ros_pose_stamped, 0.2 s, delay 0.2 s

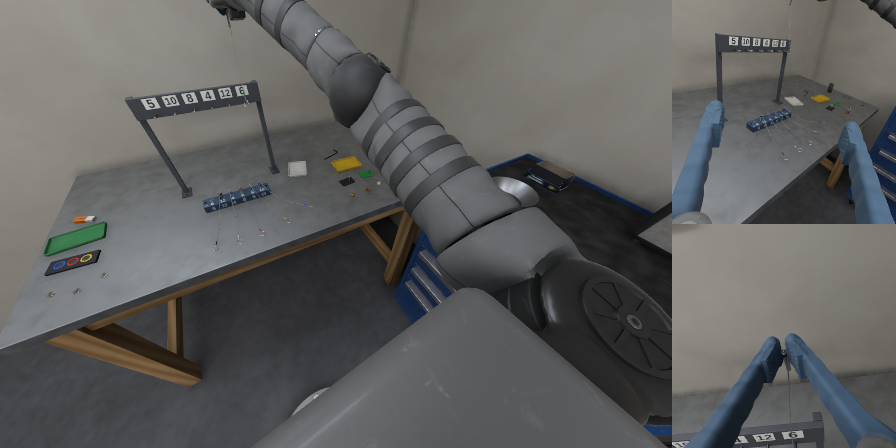R 938 -232 527, 98 -7 -21, -7 -100 0, 4. L 513 317 322, 61 -79 -9, -79 -61 0, 124. Camera 88 -42 566, 58 -36 -73, -53 -85 0
right_pose: {position: {x: 0.9377, y: -0.2323, z: 0.5268}, orientation: {x: 0.777, y: -0.028, z: 0.628, w: 0.023}}
right_gripper: {position: 0.0043}
left_pose: {position: {x: 0.5128, y: 0.3172, z: 0.3225}, orientation: {x: 0.662, y: -0.325, z: 0.606, w: 0.297}}
left_gripper: {position: 0.1240}

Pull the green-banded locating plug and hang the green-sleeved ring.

right_pose: {position: {x: 0.9416, y: -0.2205, z: 0.5268}, orientation: {x: 0.777, y: -0.029, z: 0.629, w: 0.025}}
right_gripper: {position: 0.0000}
left_pose: {position: {x: 0.5127, y: 0.3172, z: 0.3226}, orientation: {x: 0.662, y: -0.325, z: 0.606, w: 0.298}}
